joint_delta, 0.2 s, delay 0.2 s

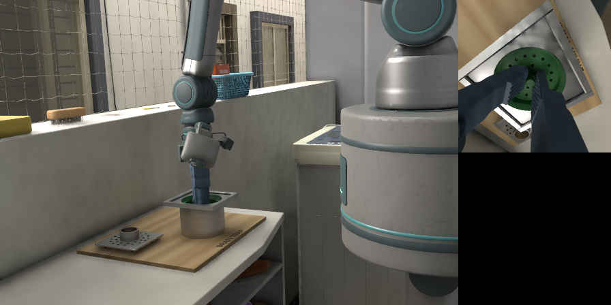R joints 5 51 117 13 14 -48, 483 -29 926, -3 6 -100, -50 87 7, 11. Torso joints 384. Camera 82 1014 1232, 30 -94 -17, -95 -30 -4

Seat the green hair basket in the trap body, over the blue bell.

R500500500500500500515
